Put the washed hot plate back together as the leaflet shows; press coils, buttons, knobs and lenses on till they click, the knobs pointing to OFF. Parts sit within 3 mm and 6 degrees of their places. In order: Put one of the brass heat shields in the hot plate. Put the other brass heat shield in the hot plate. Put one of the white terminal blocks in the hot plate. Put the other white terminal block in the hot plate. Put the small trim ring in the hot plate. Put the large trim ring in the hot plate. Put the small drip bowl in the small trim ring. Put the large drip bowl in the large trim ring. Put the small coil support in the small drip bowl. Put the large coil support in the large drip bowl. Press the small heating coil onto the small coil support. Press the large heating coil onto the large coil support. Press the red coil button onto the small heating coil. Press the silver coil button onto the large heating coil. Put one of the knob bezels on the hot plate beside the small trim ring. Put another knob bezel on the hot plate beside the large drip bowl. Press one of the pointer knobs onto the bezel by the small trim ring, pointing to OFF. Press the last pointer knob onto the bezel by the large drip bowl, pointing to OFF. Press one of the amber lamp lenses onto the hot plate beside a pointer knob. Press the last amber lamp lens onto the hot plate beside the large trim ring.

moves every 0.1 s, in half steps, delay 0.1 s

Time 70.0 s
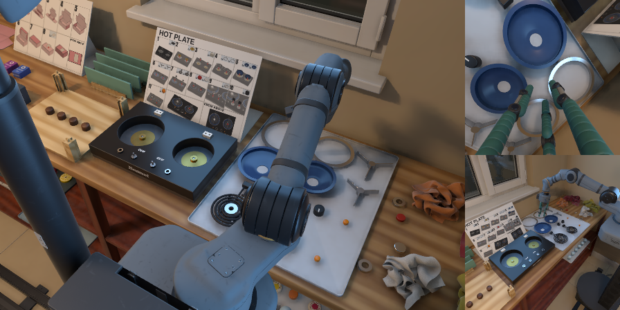C545 R561724487489598515414483549042e547628427

R598528482495500485500
R590530482495500485500
R568528486495502487500
R549522492496502489500
R529516496
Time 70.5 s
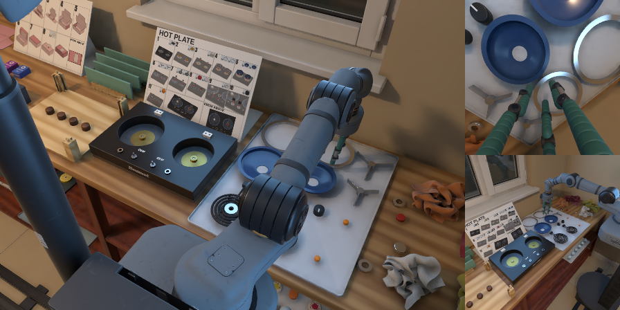C545 R582732483501599510414495550042e553639427

R519512498499500496500
R510510500
R504506501501500496500
R500504500
hold
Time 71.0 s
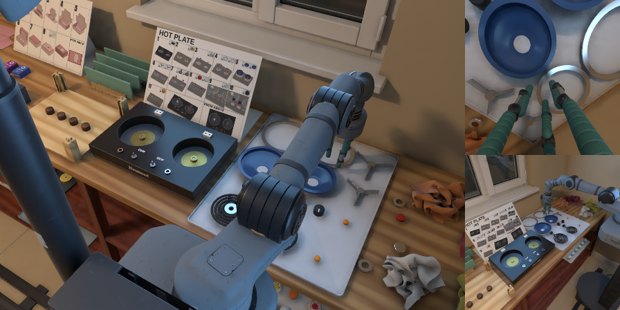C545 R585734482504599510414498550042e553641427

hold
hold
hold
R502508502
R501518504
R501524504
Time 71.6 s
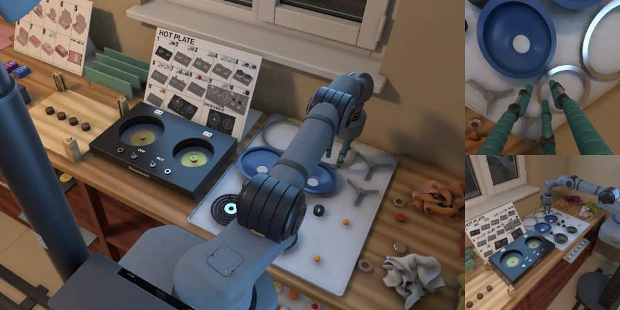C545 R585736483504599510414498550042e553644427

R501522504
R502520502
R502516502500500500471
R502512500
R502506498
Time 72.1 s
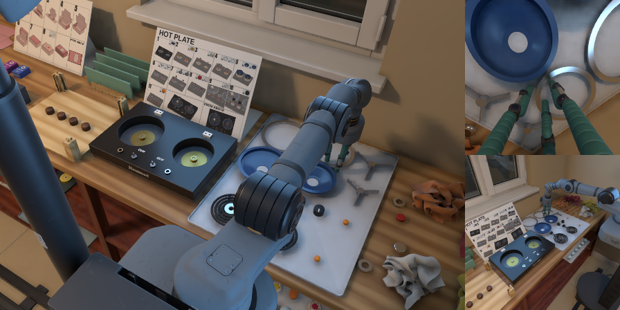C545 R585741483504599510414498550036e553650428

R500502498
hold
hold
hold
R498478500
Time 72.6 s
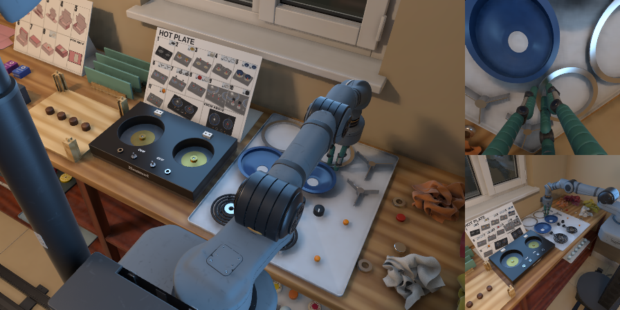C545 R585741483504599510414498550022e553649428

R494456499
R475434495
R449426491500500502490
R424434490e466406485
R409446487e458420485
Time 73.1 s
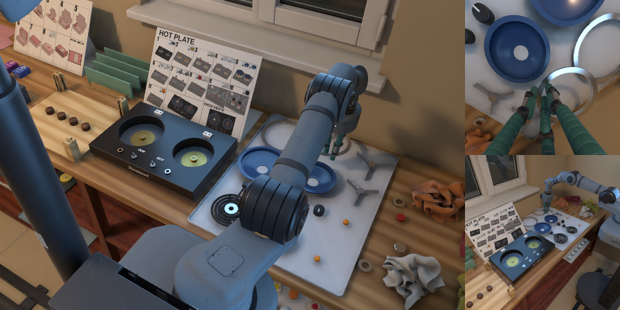C545 R576725482504599511414498550021e549628426

R401462486
R397470487498500502500
R394478488
R392482488
R393488486
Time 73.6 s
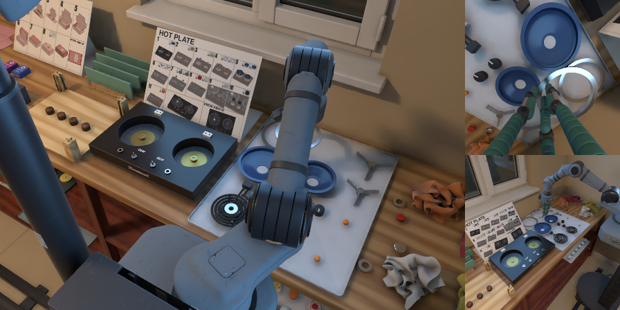C545 R548717479504599510414498550020e533612423

R393492486
R392494488
R392496488
R394500488
R393502486
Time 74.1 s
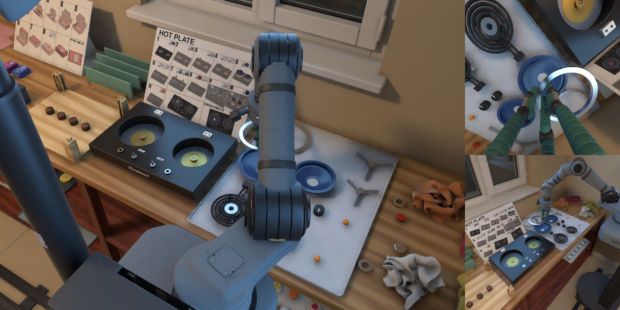C545 R519716475504599510414498550020e516605422

R392504488
R394506488498500500500
R394510488
R395514486e437510499
R397518487
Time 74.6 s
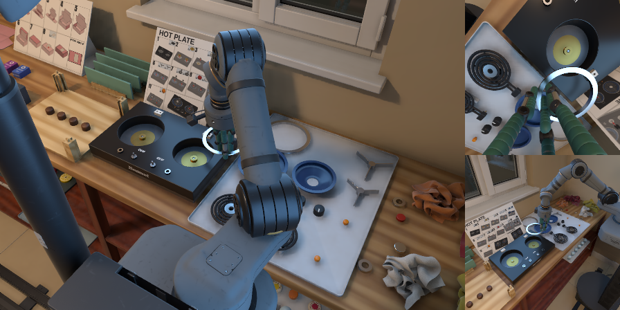C545 R489718472504599509414499550020e498605423

R402520488
R422522492
R442522494
R466518497
R482514498
